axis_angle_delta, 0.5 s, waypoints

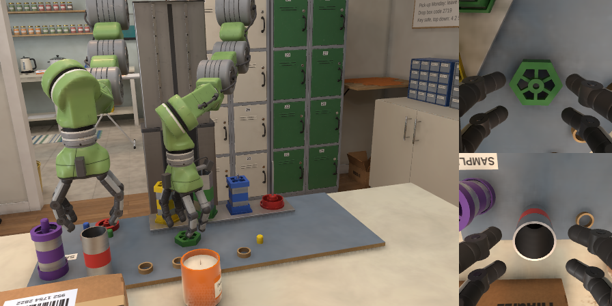R 652 -249 1002, -1 1 -100, -1 100 1, 60, tips 19 -38 146, 18 38 146, -18 38 146, -18 -38 146. L 566 -62 916, 0 1 -100, 87 50 1, 55, tips 18 35 146, 18 -35 147, -18 -35 146, -18 35 146. Base. Camera 1380 -141 1335, -93 21 -30, 23 97 -3

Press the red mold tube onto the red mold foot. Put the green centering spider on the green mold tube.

right position: 0.3 -0.3 -0.1; rotation: -0.62 -0.79 -0.03 0.6; gripper: 6.0; thumb: 0.0 0.0 0.0; index: 0.0 0.0 0.0; middle: 0.0 0.0 0.0; ring: 0.0 0.0 0.0
left position: 0.0 0.1 0.0; rotation: -0.99 -0.10 -0.05 0.3; gripper: 5.6; thumb: 0.0 0.0 0.0; index: 0.0 -0.1 0.0; middle: 0.0 -0.1 0.0; ring: 0.0 0.1 0.0
base: 0.0 0.0 0.0
